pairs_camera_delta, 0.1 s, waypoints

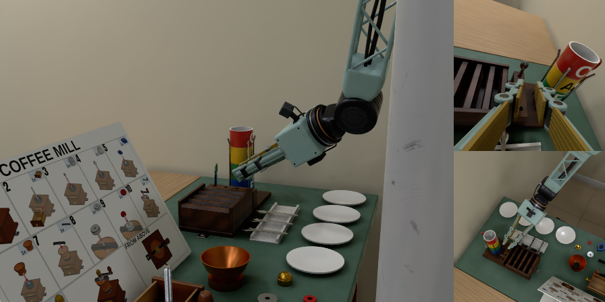R 46 45 1221, -64 40 66, 51 -42 75, 23. Base. Camera 454, -1 -97 -25

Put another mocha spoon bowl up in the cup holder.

position x=+24 y=-1 z=-10 rotation rx=-0.9 ry=+7.5 rz=-13.5 | base forward=+0 left=+0 turn_left=+0.0
